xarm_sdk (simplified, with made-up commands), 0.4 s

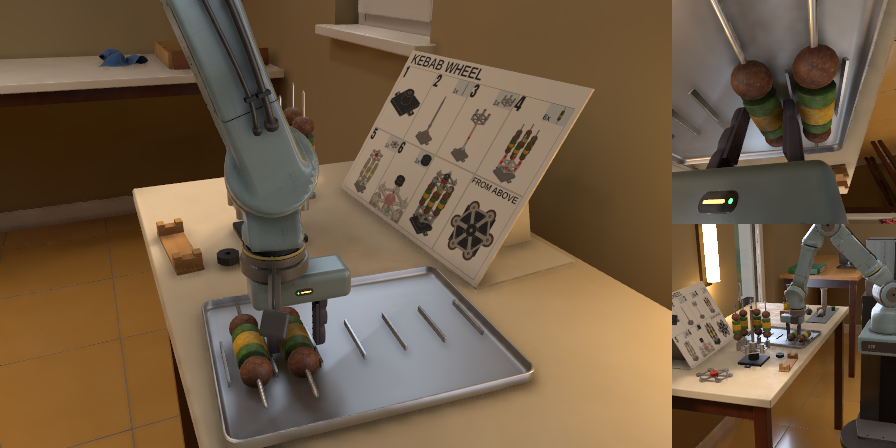R 178 -382 27, -1 -1 -100, 10 100 -1, 40. Base. Camera -280 -243 390, 83 -37 -42, -41 -91 1
arm.set_servo_cartesian([177.6, -382.5, 27.5, -179.6, -0.4, 174.4])
arm.set_gripper_position(476)
base.move(0.0, 0.0, 0.0)

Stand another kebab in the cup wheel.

arm.set_servo_cartesian([176.9, -383.2, 27.4, -179.5, -0.4, 174.4])
arm.set_gripper_position(0)
base.move(-0.1, 0.0, 0.0)
